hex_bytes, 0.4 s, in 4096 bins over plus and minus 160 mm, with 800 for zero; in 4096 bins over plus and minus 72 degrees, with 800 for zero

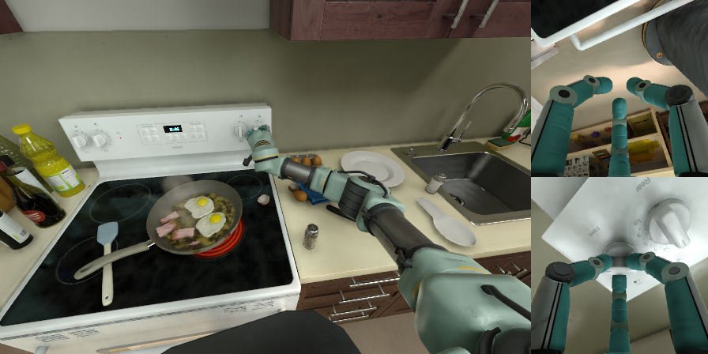R -28 390 732, -13 14 98, -34 -94 9, 18, tips 0 -18 147, 16 8 147, -13 7 148. L -439 362 77, 0 100 0, 96 0 27, 20, tips 0 18 147, 15 -9 147, -15 -9 147. Base. Head -15 40. Camera 648, 0 64 76, 100 0 0

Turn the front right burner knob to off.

7E17EF8038018083A2FAC8008307ED7F28097FA800800800800800800800800800DD2800800800800800800800800800800800800800800
